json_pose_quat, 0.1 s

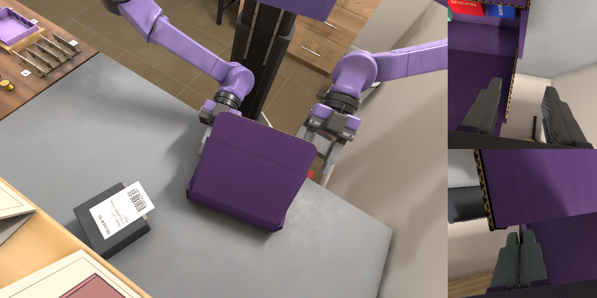R 554 -18 107, 96 -4 -26, 4 100 0, 6. L 523 217 168, 80 -5 -59, 9 100 4, 48. Base. Camera 802 47 618, -47 -5 -88, -31 94 12
{"right": {"position": [0.554, -0.018, 0.107], "rotation": [0.607, 0.015, 0.794, -0.014], "gripper": 0.006}, "left": {"position": [0.523, 0.217, 0.168], "rotation": [0.450, 0.050, 0.892, -0.004], "gripper": 0.048}, "base": [0.000, 0.000, 0.000]}

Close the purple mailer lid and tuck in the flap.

{"right": {"position": [0.555, -0.018, 0.107], "rotation": [0.608, 0.016, 0.794, -0.014], "gripper": 0.000}, "left": {"position": [0.524, 0.243, 0.179], "rotation": [0.405, 0.144, 0.903, 0.006]}}
